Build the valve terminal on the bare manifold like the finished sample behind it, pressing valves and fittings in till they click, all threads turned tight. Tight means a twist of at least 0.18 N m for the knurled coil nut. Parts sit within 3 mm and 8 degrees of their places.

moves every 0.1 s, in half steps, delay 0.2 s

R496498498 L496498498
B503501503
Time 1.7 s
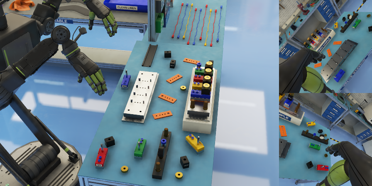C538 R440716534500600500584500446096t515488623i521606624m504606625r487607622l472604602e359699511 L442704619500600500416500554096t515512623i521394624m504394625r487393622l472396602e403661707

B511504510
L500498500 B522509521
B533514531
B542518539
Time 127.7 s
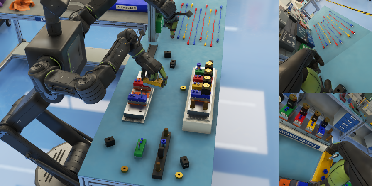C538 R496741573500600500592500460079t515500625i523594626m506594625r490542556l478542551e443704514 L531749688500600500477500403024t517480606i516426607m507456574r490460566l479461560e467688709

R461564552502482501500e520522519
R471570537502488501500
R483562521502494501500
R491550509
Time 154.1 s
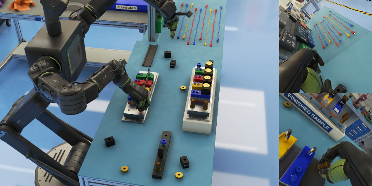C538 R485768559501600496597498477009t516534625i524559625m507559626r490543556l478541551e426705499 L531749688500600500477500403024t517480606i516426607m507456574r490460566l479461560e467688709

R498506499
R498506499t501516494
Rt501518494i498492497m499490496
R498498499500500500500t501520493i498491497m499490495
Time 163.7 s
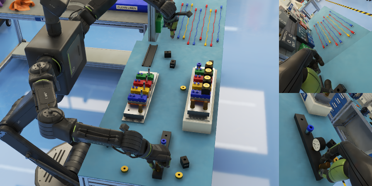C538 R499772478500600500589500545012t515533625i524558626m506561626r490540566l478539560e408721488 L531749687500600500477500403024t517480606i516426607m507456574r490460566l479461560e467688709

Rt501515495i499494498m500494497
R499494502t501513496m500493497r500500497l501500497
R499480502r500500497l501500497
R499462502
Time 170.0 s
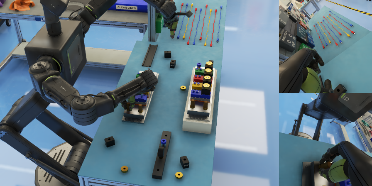C538 R471770562499600502426498568008t515535624i524557625m506561625r490543556l478542551e435721502 L531749688500600500477500403024t517480606i516426607m507456574r490460566l479461560e467688709

R499538502499500502500t502519493i498494498m500492497
hold
hold
hold
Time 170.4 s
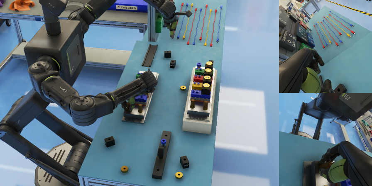C538 R471771562500600502427499568008t515536624i524557625m505561625r490543556l478542551e435721502 L530749688500600500477500403024t517480606i516426607m507456574r490460566l479461560e467688709

R499522502
R497510501e500500500
R499500502e498492499
R497492501
R496492503
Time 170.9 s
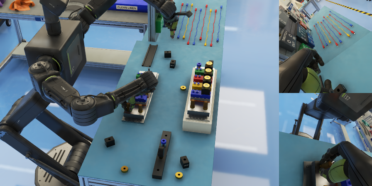C538 R472771562499600502426498568008t515536624i524558625m505561625r490543556l478542551e435720502 L531749688500600500477500403024t517480606i516426607m507456574r490460566l479461560e467687709

hold
hold
hold
R497498501
hold
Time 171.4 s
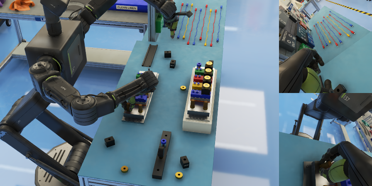C538 R471771562499600502426498568008t515536624i524558625m505561625r490543556l478542551e435720502 L531749688500600500477500403024t517480606i516426607m507456574r490460566l479461560e467687709

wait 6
Rt502517494
Rt501508497i499496498m500495498
Rt500499500i500501500m500501500
Rt500498500i500503500m500503500
R498498499t500496500i500505500m500505500
Rt500492500i500510500m500509500r500498502l500499502
Rt500491500i500508500m501505500r500499504l500499503
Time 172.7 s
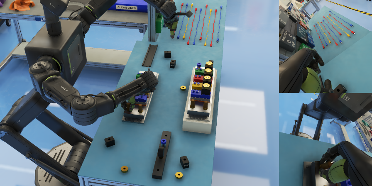C538 R471771562499600502426498568014t515533624i524560625m505564625r490543556l478542551e435720502 L531749688500600500477500403024t517480606i516426607m507456574r490460566l479461560e467687709

Rt500494500m501502500r501497505l501498506
Rt500498500i500501500r500499506l501499504
R497496501r500500504
R499494502r500500504l500500502
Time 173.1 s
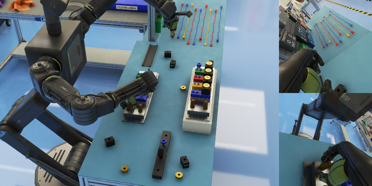C538 R471771562498600502426498568028t515525624i524568625m506569625r490540561l478540556e435720502 L531749688500600500477500403024t517480606i516426607m507456574r490460566l479461560e467687709

R499494502r500500502
R497496501r500500502l500500502
Rr500500502
hold
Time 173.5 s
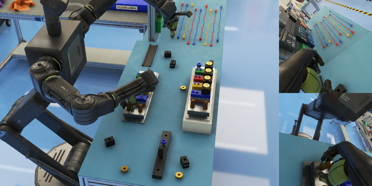C538 R471770562498600502426498568027t515526624i524568625m506568625r490540565l478540558e435720502 L531749688500600500477500403024t517480606i516426607m507456574r490460566l479461560e467687709

R498482499l501500501
R498456499t500498500i500502500m500501500
R498448499500502500500t500496500i500504500m500504500
R499456497500504500500t500496500l500499501
R509468482500518500500
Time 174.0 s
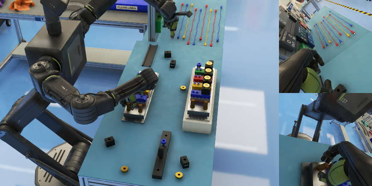C538 R472764562499600502427498568029t515525624i524569625m506569625r490540566l479540559e435717502 L531749688500600500477500403024t517480606i516426607m507456574r490460566l479461560e467687709

R522476464500536500500e477484484
R533484447499552502500
R537490438497562501500
R539494435498566499500
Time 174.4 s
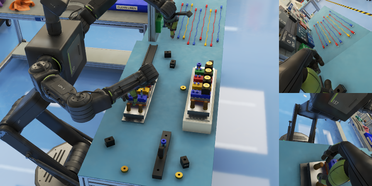C538 R475758557499600502441498581035t515522624i524572625m506572625r490540566l479539560e430715499 L531749688500600500477500403024t517480606i516426607m507456574r490460566l479461560e467688709

R539496435498568499500
R539498435498568499500e460498478
R540500437498566499500e462496481
R540500437498566499500e470500485
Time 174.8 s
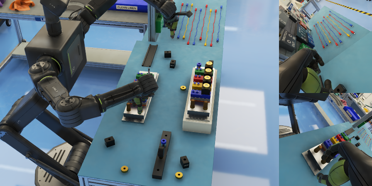C538 R484757543499600501488499599035t515522624i524572625m506572625r490540566l478539560e421715493 L531749688500600500477500403024t517480606i516426607m507456574r490460566l479461560e467687709

R541502435498566499500e469500487
R541502435499566497500e472498488
R540504437498568499500e478498491
R540504437500568500500e483496494
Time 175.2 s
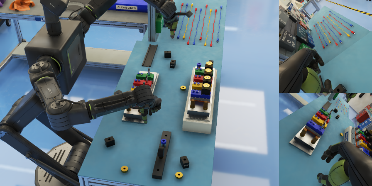C538 R493758528499600500538500593035t515522624i524572625m506572625r490540566l478539560e414715490 L531749688500600500477500403024t517480606i516426607m507456574r490460566l479461560e467687709

R540508437500566500500
R535508443499560497500
R530510452499550497500
R520508470498534499500
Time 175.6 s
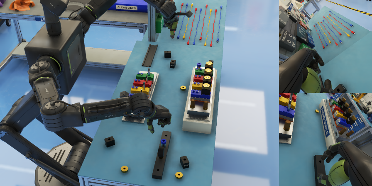C538 R502760514499600501578500562035t515522624i524572625m506572625r490540566l478539560e411714489 L531749688500600500477500403024t517480606i516426607m507456574r490460566l479461560e467687709

R508506488
R500500500498504499500
hold
hold
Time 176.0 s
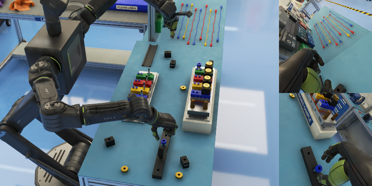C538 R506762508500600500589500545035t515522624i524572625m506572625r490540566l478539560e411714489 L531749687500600500477500403024t517480606i516426607m507456574r490460566l479461560e467687709

hold
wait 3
R498498504
hold
hold
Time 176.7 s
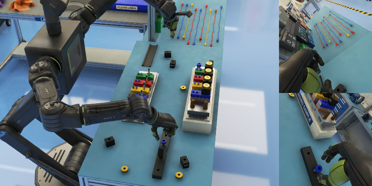C538 R506762509500600500590500545035t515522624i524572625m506572625r490540566l478539560e411714489 L531749687500600500477500403024t517480606i516426607m507456574r490460566l479461560e467687709

R497500501
R498512499
R499526497t500506500i500495500m500495500
R499532497
R500530500m500495500
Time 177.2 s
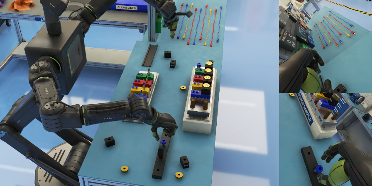C538 R506764509500600500590500545035t515522624i524572625m506572625r490540566l478539560e411716489 L531749688500600500477500403024t517480606i516426607m507456574r490460566l479461560e467687709

R499516502t500504500i500495500m500494500
Rt500504500i500495500m500495500
R497498501t500504500m500494500
Rt500504500i500495500m500494500
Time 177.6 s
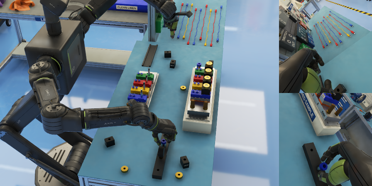C538 R506769508500600500589500545022t515528624i524565625m506565626r490540566l478539560e411717489 L531749687500600500477500403024t517480606i516426607m507456574r490460566l479461560e467687709

Rt500504500i500495500m500494500
R499498502502500501500t500499500i500495500m500500499
Rt500501500i499499500m500498499
Rt500509498i499498499m500495498r500500499l500500499
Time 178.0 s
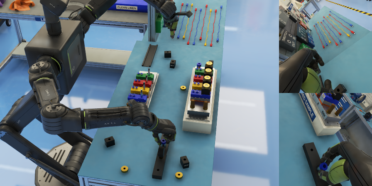C538 R506769508500600500590500545015t515530625i524560626m506560626r490540566l478539560e411717489 L531749688500600500477500403024t517480606i516426607m507456574r490460566l479461560e467687709

Rt501515495i499496498m500492497r500500497l501500497
Rt501515496i499495498
R497494501i499494498r500500497l501501497
R497480501m499492497r500500497l501501497e497490501
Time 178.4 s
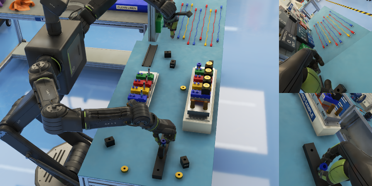C538 R506769508500600500590500545013t515532624i524559625m507560626r490540565l479539558e411717489 L531749688500600500477500403024t517480606i516426607m507456574r490460566l479461560e467687709

R497464501r500500497e499484502
R498466504r500500497l500500498e501484503
R499474506r500500497l500500498
R495474524
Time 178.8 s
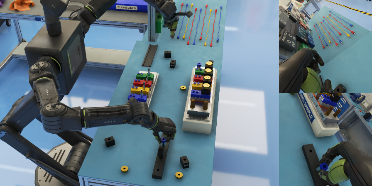C538 R506765508500600500590500545013t515532625i524559625m506560626r490540561l479540555e411715489 L531749687500600500477500403024t517480606i516426607m507456574r490460566l479461560e467687709

R489468548r500501497l500501498
R485458580500502500500
R482452605500504500500
R479450615500504500500r499501499l500501499e514466512
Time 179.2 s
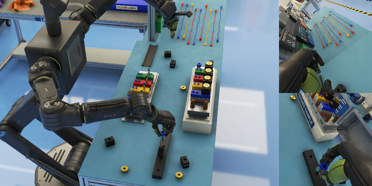C538 R505759516500600501590500544013t515532625i524559625m506560626r490541558l479540553e411712490 L531749687500600500477500403024t517480606i516426607m507456574r490460566l479461560e467687709

R478452616500504500500t501515495i499494498m500491496e521460517
R480456617500504500500t501517494i499493498m500490496l500501499e527458522
R478462616500506500500t501518494r500501499e535458528
R478462616e541458534
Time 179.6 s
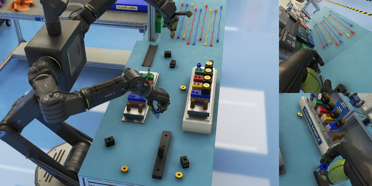C538 R501749540500600500591500541013t515532624i524559625m506560626r490542557l478541551e415703493 L531749688500600500477500403024t517480606i516426607m507456574r490460566l479461560e467688709

R479464619502504501500m499489495r500502499e547456541
R479468619502504501500e549450551
R477472618502506501500
R477476618t500515495i498494498m499490496
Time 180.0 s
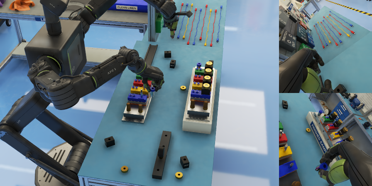C538 R497741566500600500592500538012t515532624i524559625m507560626r490543556l478542551e424693502 L531749688500600500477500403024t517480606i516426607m507456574r490460566l479461560e467687709

R478482621500504500500t501516495i498493498
R478488621500506500500t500515495i499494498e551454586
R477494618t500512496i499495498m499492496e545456594
R478506616502504501500
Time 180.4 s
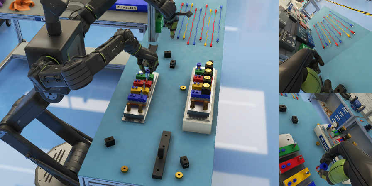C538 R493737593500600499594500535012t515532624i524559625m507560626r490543556l478542551e436683519 L531749688500600500477500403024t517480606i516426607m507456574r490460566l479461560e467687709

R478520612502504501500
R481538602500504500500m500492497
R483556590501504498500e537502592
R486570564
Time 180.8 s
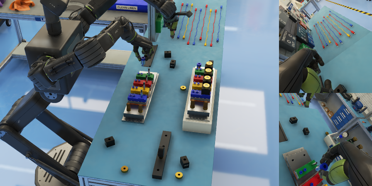C538 R489740618500600499595500532013t515532624i524559625m506560625r490543556l478542551e445679540 L531749688500600500477500403024t517480606i516426607m507456574r490460566l479461560e467687709

R489576541502502501500t501514496
R492568521t501513497
R496554509
R497528501501500498500
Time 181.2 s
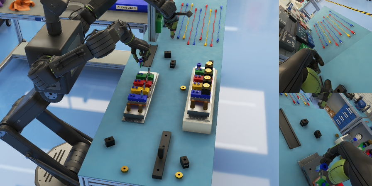C538 R487756631500600500596501530013t515532624i524559625m507560626r490543556l478542551e452684552 L531749688500600500477500403024t517480606i516426607m507456574r490460566l479461560e467687709

R496506498t501513496
hold
hold
R499498497
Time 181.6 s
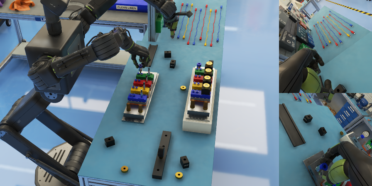C538 R486761632500600500596500530013t515532625i524559625m507560626r490543556l478542551e453686553 L531749688500600500477500403024t517480606i516426607m507456574r490460566l479461560e467687709

hold
R499498497
R500498496
hold
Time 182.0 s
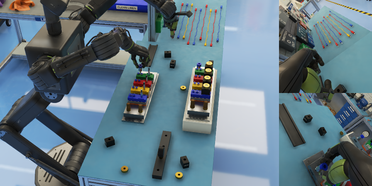C538 R487761632500600500596500530013t515532624i524559625m507560626r490543556l478542551e453686553 L531749688500600500477500403024t517480606i516426607m507456574r490460566l479461560e467687709

R497498496
hold
hold
R501498498498500499500
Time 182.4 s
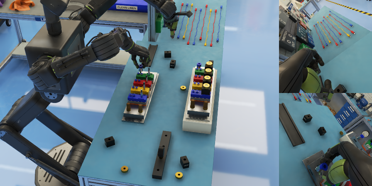C538 R487762632500600500596500530013t515532624i524559625m507560626r490543556l478542551e453686552 L531749688500600500477500403024t517480606i516426607m507456574r490460566l479461560e467687709

R504498500497500496500e497494510
R506498501498500495500i500496499e498494513
R503500499
R498504499
R498506499
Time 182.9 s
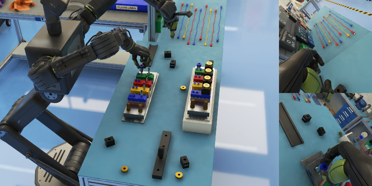C538 R488761632503600499596498530013t515532624i524559625m507560626r490543556l478542551e453685554 L531749688500600500477500403024t517480606i516426607m507456574r490460566l479461560e467687709

R498504499
R498504499
R496504498
R496504498
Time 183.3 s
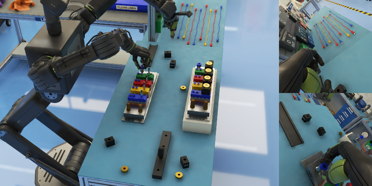C538 R488763632503600499595498530013t515532624i524559625m507560626r490543556l478542551e453686554 L531749688500600500477500403024t517480606i516426607m507456574r490460566l479461560e467687709

R497504496
R498506499
R498508499
R498508499
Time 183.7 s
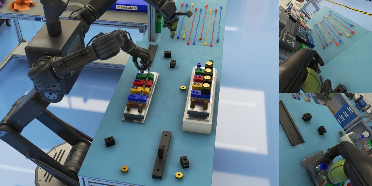C538 R488765632503600499595498530013t515532624i524559625m507560626r490543556l478542551e454687554 L531749688500600500477500403024t517480606i516426607m507456574r490460566l479461560e467687709

R496508498
hold
R498502499t501514496m499491496
Rt502515495i498495498m499490495
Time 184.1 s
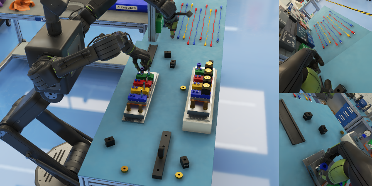C538 R488766632503600499595498530013t515532624i524559625m507560626r490543556l478542551e454688555 L531749688500600500477500403024t517480606i516426607m507456574r490460566l479461560e467687709

Rt502517494i498494498m499489495
R497502496t502518494
R497512496t501518494
R499522497e511522501
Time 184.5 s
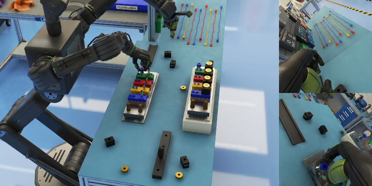C538 R488766632503600499595498530012t516532624i524559625m506559625r490543556l478542551e455688555 L531749688500600500477500403024t517480606i516426607m507456574r490460566l479461560e467687709

R497528496e515532501
R499528497e515534501
R497522496e511524501
Re506514501
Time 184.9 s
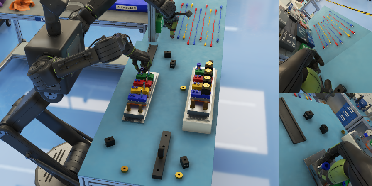C538 R488769632503600499595497530011t517532624i524558625m506559625r490543556l478542551e457692554 L531749688500600500477500403024t517480606i516426607m507456574r490460566l479461560e467687709

Rt498517494m499491497
hold
hold
R500504496
R500498496
